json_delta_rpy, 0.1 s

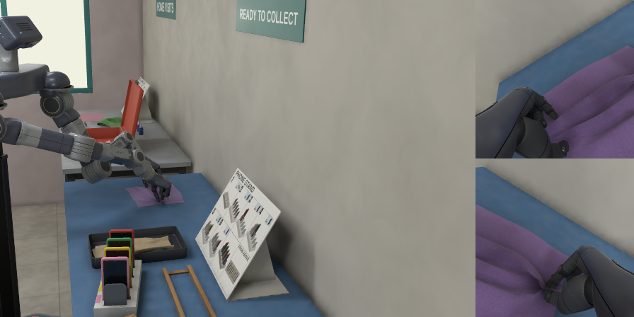R 456 352 19, -6 17 -98, 86 51 3, 0, tips 16 35 125, 20 50 125, 6 45 63, -10 43 56, -22 42 51. L 352 521 17, 10 -14 -99, -86 -51 -2, 24, tips 15 -20 124, 15 -73 126, 7 -44 75, -10 -40 66, -21 -39 59. Base. Camera 1176 -1644 820, -19 94 -28, 98 21 4

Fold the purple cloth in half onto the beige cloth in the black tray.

{"left": {"position": {"x": 0.6, "y": -0.5, "z": -1.6}}}
